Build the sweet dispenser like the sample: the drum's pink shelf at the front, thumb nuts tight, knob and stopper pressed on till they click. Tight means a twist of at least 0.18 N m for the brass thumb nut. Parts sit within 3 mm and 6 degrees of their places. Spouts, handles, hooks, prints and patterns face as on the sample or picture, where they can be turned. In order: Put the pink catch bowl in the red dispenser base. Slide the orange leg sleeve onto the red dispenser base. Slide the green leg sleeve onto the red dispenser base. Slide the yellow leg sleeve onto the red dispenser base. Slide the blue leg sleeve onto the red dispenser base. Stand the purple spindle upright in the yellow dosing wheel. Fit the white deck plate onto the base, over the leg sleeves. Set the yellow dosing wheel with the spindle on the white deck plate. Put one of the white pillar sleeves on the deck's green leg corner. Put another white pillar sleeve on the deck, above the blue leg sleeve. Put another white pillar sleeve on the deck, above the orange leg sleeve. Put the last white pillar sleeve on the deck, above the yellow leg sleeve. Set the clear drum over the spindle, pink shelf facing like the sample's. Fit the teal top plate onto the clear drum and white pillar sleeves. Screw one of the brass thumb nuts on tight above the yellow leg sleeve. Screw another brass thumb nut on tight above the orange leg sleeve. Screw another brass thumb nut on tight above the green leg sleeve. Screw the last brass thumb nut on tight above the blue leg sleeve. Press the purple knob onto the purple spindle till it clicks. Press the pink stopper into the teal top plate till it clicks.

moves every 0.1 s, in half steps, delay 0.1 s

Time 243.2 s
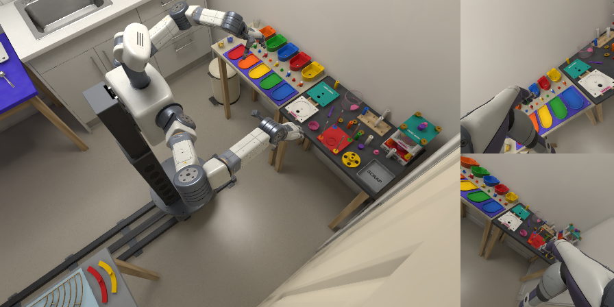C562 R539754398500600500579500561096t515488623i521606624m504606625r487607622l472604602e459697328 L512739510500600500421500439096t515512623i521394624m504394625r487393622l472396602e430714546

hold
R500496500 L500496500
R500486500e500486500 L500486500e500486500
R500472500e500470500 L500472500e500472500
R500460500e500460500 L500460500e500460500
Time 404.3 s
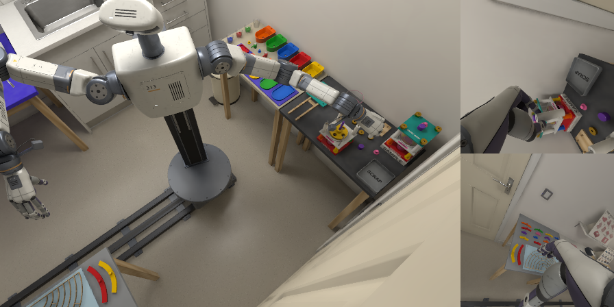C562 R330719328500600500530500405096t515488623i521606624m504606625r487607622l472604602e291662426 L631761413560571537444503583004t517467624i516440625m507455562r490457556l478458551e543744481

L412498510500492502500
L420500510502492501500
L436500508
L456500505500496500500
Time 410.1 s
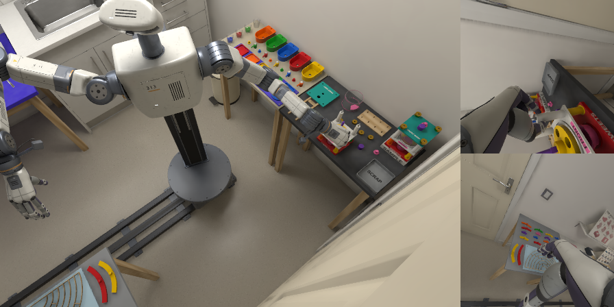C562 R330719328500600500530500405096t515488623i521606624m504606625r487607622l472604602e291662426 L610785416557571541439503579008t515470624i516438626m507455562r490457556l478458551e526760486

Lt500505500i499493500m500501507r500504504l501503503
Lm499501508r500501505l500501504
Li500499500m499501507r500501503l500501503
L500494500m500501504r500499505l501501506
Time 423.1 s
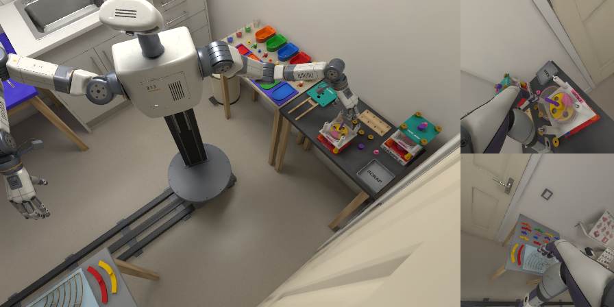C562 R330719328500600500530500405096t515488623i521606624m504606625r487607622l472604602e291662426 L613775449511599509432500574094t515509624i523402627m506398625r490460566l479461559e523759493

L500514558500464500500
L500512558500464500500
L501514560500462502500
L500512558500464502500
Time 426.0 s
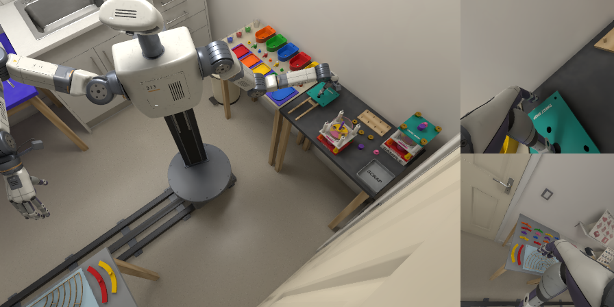C562 R330719328500600500530500405096t515488623i521606624m504606625r487607622l472604602e291662426 L613809510494599508420500439094t515509624i523402627m506398625r490460566l479461559e514769484

L500512498
L500512500
L500512500
L500512500
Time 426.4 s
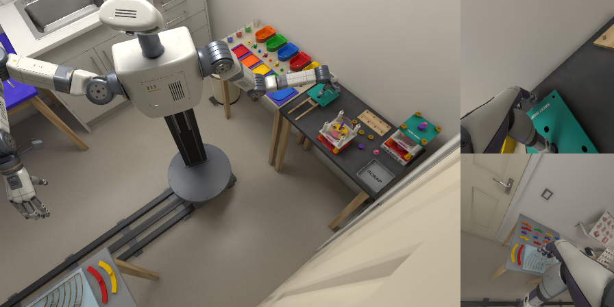C562 R330719328500600500530500405096t515488623i521606624m504606625r487607622l472604602e291662426 L613812509494599509420500439094t515509624i523402627m506398625r490460566l479461559e513769484

L500510500
L500510500
L500510500
L500508500
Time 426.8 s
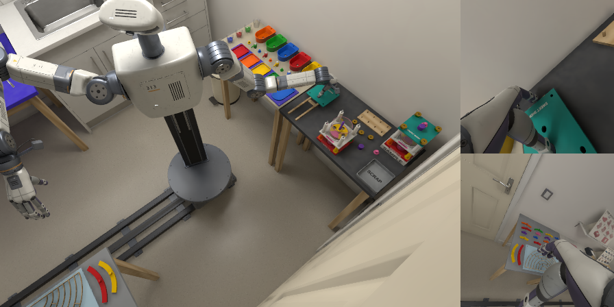C562 R330719328500600500530500405096t515488623i521606624m504606625r487607622l472604602e291662426 L613815509494599509420500440094t515509624i523402627m506398625r490460566l479461559e513769484

hold
hold
hold
Lt500495500i500499499m500506500
Li500499499
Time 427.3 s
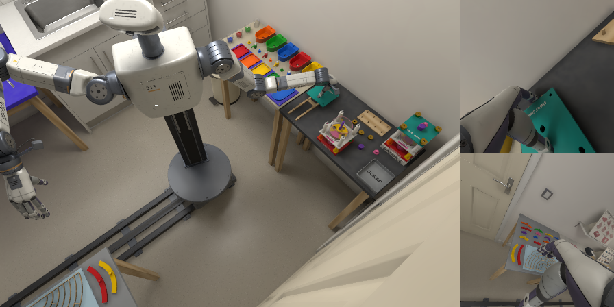C562 R330719328500600500530500405096t515488623i521606624m504606625r487607622l472604602e291662426 L613815509494599509420500439089t515506624i523403627m506401625r490460566l479461559e513769484

Lt500499500i501496498m500505500
Lt500502500i501493498m500506500
hold
Lm500505500
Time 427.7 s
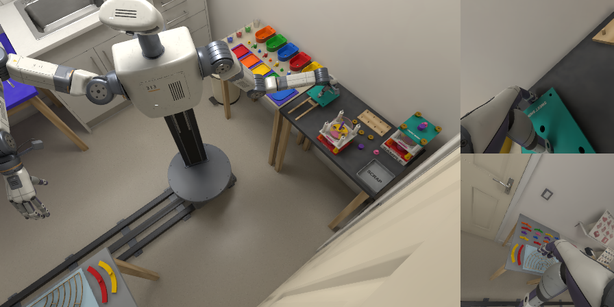C562 R330719328500600500530500405096t515488623i521606624m504606625r487607622l472604602e291662426 L613815509494599509420500439091t515509624i524399626m506407625r490460566l479461559e513769484

Lt500494501i500498499m500501500
Lt500487502i500502500m500502500r500499498l500499498
Lt500483502i500504501m500505500r500500497
Lt500488502m500508500r500500497l501500497
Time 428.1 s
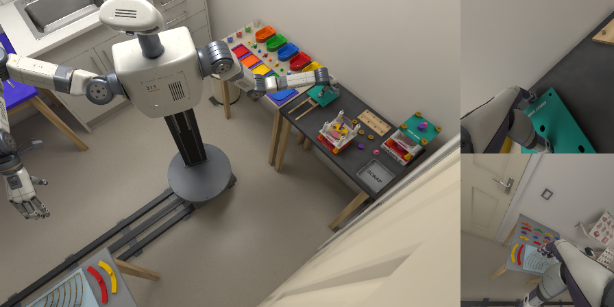C562 R330719328500600500530500405096t515488623i521606624m504606625r487607622l472604602e291662426 L613815509494599509420500439085t515503625i524402627m506405625r490460564l479460558e513769484

Lt500489502i500502501m500510500r500500497l501500498
Lr500500497l501500498
Li500501500r500500497l500500498
hold
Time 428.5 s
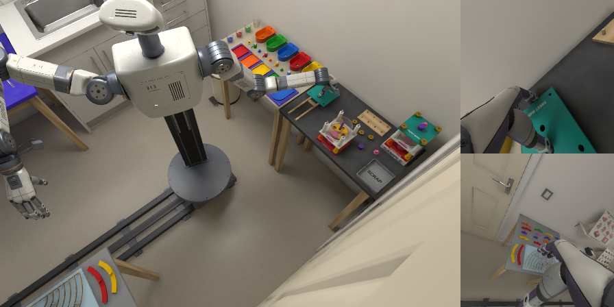C562 R330719328500600500530500405096t515488623i521606624m504606625r487607622l472604602e291662426 L613815509494599509420500439084t515504625i524403627m506406625r491460561l479460555e513769484

L500500500r500500497l500500498
hold
Lt499489501r500499498l500499498
L500492500
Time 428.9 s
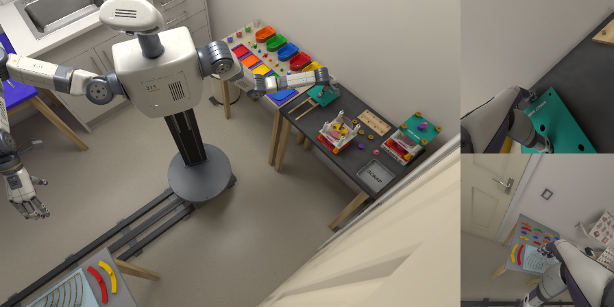C562 R330719328500600500530500405096t515488623i521606624m504606625r487607622l472604602e291662426 L613815509494599509420500439084t515503625i524403627m506405625r491460558l479460553e513769484

L500472500
L499460496500506500500r499499499l500499499
L499462486500518500500
L497468478500530500500
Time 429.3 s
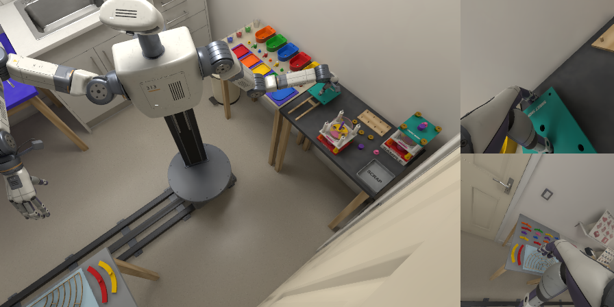C562 R330719328500600500530500405096t515488623i521606624m504606625r487607622l472604602e291662426 L613808508494599509417500444084t515503625i524403627m506405625r490459557l478459552e512769485

L498470474500536500500r500499499l500499499e483496529
L499470473500536500500
L499470473500538500500
L499470471498538500500
